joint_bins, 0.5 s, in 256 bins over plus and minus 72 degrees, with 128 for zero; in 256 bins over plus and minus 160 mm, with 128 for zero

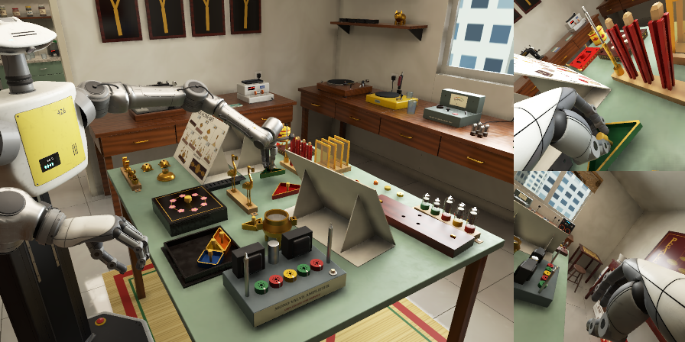R joints 24 97 -41 130 26 -20 66, 574 -347 311, 38 18 -91, 82 38 42, 27, tips 15 29 134, 25 72 136, 6 72 135, -11 73 131. L joints 60 67 -89 61 74 -78 129, 603 691 83, 3 -6 -100, 42 -90 7, 7, tips 17 -40 134, 25 -63 136, 7 -63 135, -11 -57 131. Torso joints 795. Base. Camera 993 -872 784, -26 87 -41, 96 27 -2

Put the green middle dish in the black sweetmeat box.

127 128 128 128 128 128 128 66 128 128 128 128 128 128 128 128 128 128 128 128 133 135 126 142 127 124 131 0 128 129 128 128 127 129 128 127 129 128 128 128 128 128 128 128
